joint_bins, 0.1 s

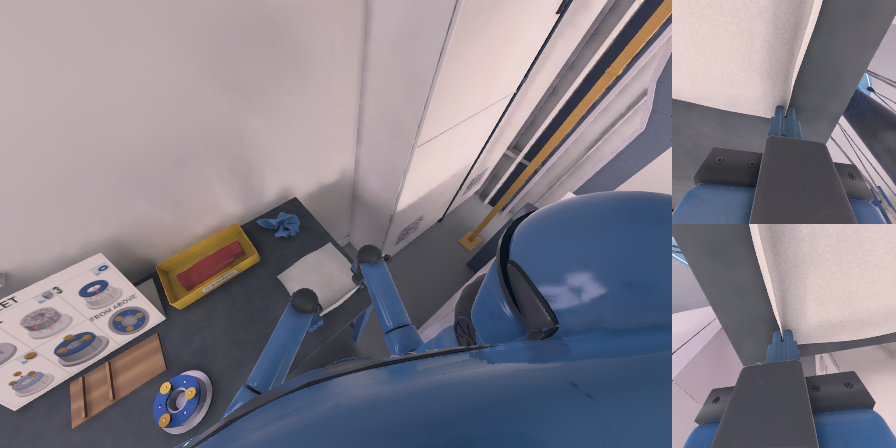R joints 7 -8 99 0 -89 -112, 382 -253 14, 3 0 -100, 97 26 3, 3. L joints -45 -1 92 -1 -89 -30, 326 -30 13, 2 0 -100, -97 -25 -2, 3. Torso joints 822. Base. Camera 94 -28 888, 54 -22 -81, -38 -92 0

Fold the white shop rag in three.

127 130 130 126 121 130 5 131 129 131 131 122 125 4 128 128 128 128
